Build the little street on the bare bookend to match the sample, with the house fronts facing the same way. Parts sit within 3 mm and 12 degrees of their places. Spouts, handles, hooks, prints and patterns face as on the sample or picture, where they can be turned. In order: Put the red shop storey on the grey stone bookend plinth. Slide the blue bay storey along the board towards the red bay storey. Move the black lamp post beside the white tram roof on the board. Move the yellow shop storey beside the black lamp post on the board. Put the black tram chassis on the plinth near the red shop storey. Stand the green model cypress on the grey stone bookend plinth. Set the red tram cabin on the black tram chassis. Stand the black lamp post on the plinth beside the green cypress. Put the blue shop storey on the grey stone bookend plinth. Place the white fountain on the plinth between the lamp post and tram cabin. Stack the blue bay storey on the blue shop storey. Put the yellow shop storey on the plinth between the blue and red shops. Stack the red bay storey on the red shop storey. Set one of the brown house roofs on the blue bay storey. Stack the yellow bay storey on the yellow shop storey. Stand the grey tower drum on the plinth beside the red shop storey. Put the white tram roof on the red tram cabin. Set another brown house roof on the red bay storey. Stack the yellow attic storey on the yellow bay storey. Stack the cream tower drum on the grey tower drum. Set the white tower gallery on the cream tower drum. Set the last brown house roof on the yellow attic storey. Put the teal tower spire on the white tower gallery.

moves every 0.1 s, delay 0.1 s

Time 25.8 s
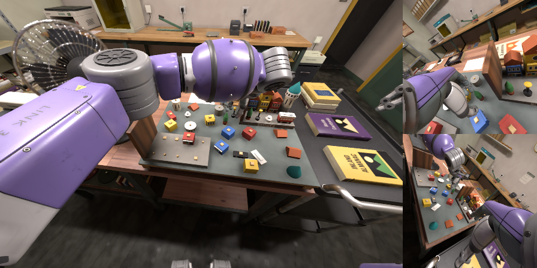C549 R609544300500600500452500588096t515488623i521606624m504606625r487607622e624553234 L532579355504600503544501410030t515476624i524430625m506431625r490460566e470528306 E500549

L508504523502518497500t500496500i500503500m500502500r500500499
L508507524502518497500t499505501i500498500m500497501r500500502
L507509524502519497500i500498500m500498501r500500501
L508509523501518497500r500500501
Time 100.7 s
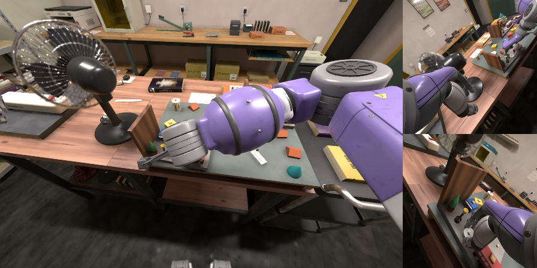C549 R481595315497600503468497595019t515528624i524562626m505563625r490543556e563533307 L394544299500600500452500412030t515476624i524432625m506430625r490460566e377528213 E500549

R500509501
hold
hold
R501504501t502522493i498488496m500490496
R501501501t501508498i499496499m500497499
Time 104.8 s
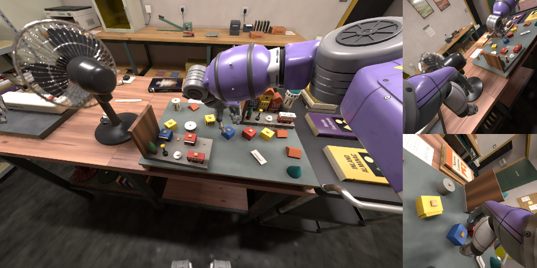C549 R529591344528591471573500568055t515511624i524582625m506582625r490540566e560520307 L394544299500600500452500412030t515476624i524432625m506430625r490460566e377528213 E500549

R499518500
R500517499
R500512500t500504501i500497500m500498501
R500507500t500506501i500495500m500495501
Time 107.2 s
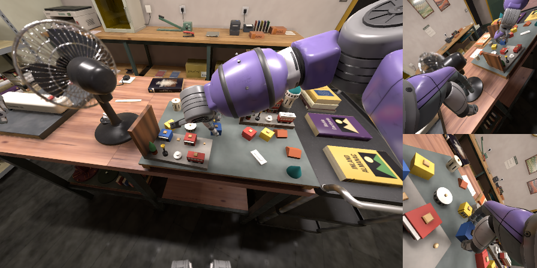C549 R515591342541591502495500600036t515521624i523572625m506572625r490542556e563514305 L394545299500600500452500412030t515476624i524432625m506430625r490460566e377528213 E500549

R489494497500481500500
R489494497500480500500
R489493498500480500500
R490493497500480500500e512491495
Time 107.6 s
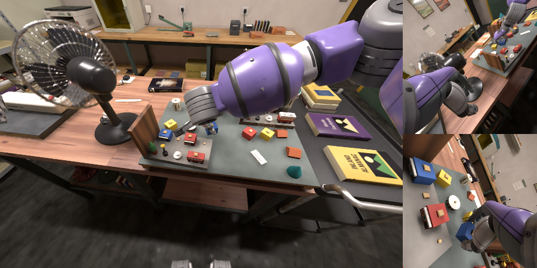C549 R510589341539591514467500594036t515521624i523572625m506572625r490543556e567511304 L394544299500600500452500412030t515476624i524432625m506430625r490460566e377528213 E500549

R489494497500480500500
R489494497500480500500
R490494497500480501500
R490493497500480501500
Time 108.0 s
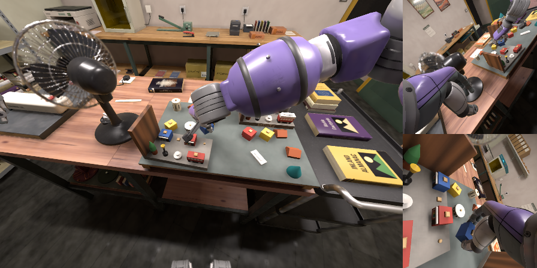C549 R505586340533591524441500581036t515521624i523572625m506572625r490543556e571509302 L394545299500600500452500412030t515476624i524432625m506430625r490460566e377528213 E500549

R490494498500480500500
R489495498499480500500e506494496
R490496498499480500500e507491495
R490496497500480500500
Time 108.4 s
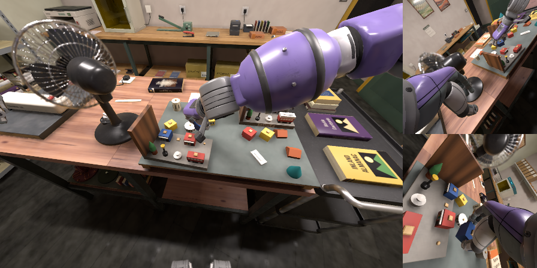C549 R500583339525591532421500561036t515521624i523572625m506572625r490543556e575506300 L394544299500600500452500412030t515476624i524432625m506430625r490460566e377527213 E500549

R490495498500480500500
R490498498499480500500
R490497498500480501500
R490498498500480501500
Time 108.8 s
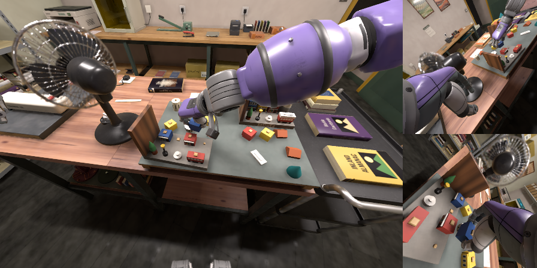C549 R495582339513591539406500533036t515521624i523572625m506572625r490543556e577504299 L394545299500600500452500412030t515476624i524432625m506430625r490460566e377528213 E500549

R490498498500479500500e492485498
R490499498500479500500e486481497 Le500500499
R490499498500481500500e486484498
R490499498500481500500e490492500 Le500502500
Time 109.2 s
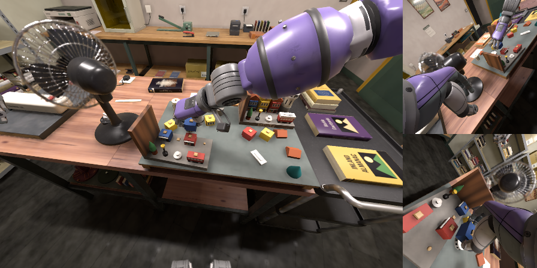C549 R491582338502591541400500504036t515521624i523572625m506572625r490543556e573498298 L394545300500600500452500412030t515476624i524432625m506430625r490460566e377528213 E500549

R490498500500482500500t501531490i499484496r500501500e502510504
R491502499500482500500e513531508
R491497499500480500500e517540508
R491500497500479500500
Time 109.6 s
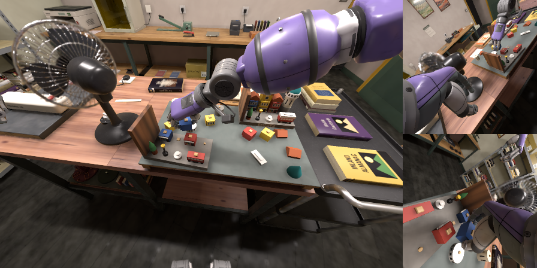C549 R487581338493591540402500482036t514521624i524572625m506572625r490543556e575502299 L394544299500600500452500412030t515476624i524432625m506430625r490460566e377528213 E500549

R490499498500479500500
R489499499500479500500
R489500499500479500500
R490501499500480500500
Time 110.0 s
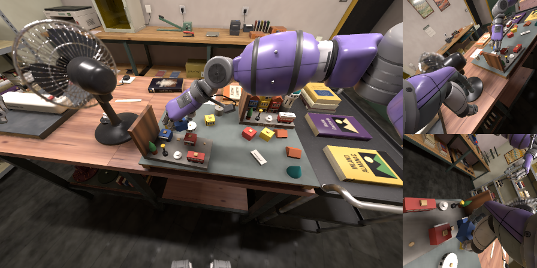C549 R482581337481591536411500454036t513521624i524571625m506572625r490544556e577518302 L394544299500600500452500412030t515476624i524432625m506430625r490460566e377528213 E500549

R490500499500480500500
R489500499500479500500e480513507
R489501499501480500500e478509506
R489501500501480500500t504531490e476509506
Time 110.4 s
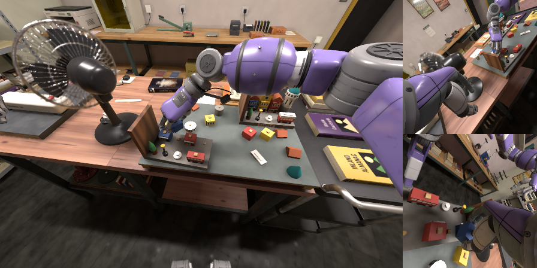C549 R478581336472592529428500431036t513521624i524571625m506572625r490544556e571526305 L394544299500600500452500412030t515476624i524432625m506430625r490460566e377528213 E500549

R489501500500480500500e473509505
R489504499500480500500e470509505
R489502500501480500500
R489504499500479500500
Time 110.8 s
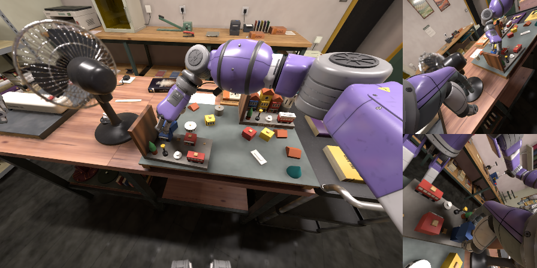C549 R473582335464591520451500413036t514521624i524572625m506572625r490544556e560530307 L394545300500600500452500412030t515476624i524432625m506430625r490460566e377528213 E500549

R489504500500480499500
R490504500500483499500
R493504500501487500500
R496503499501492500500
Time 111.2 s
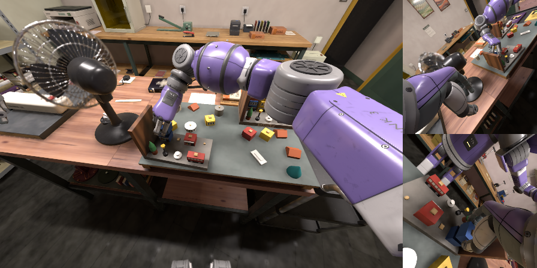C549 R469583335461591510475500403036t514521624i524572625m506572625r490544556e546533308 L394545300500600500452500412030t515476624i524432625m506430625r490460566e377528213 E500549

hold
hold
hold
R500502501499500499500
R501503501498500498500
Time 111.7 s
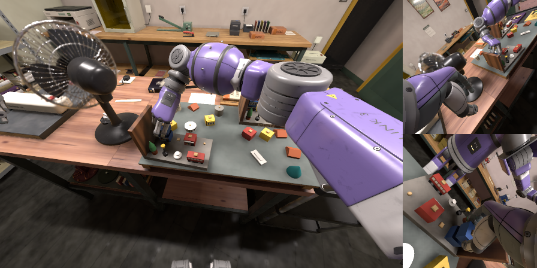C549 R468584335460591509480501402036t514521624i524572625m506572625r490544556e542533307 L394545300500600500452500412030t515476624i524432625m506430625r490460566e377528213 E500549

R500504501
R500504501
R500505500
R500506500
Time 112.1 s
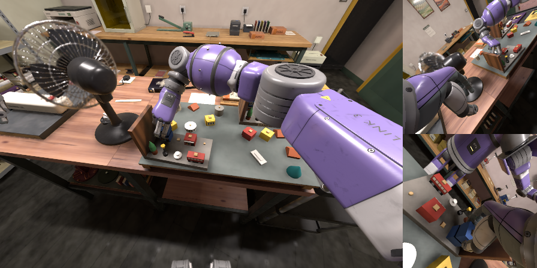C549 R468586335462592507480499402036t514521624i524572625m506572625r490544556e540534307 L394545300500600500452500412030t515476624i524432625m506430625r490460566e377528213 E500549

R500510500
R499513501t505531490
R500512501
hold
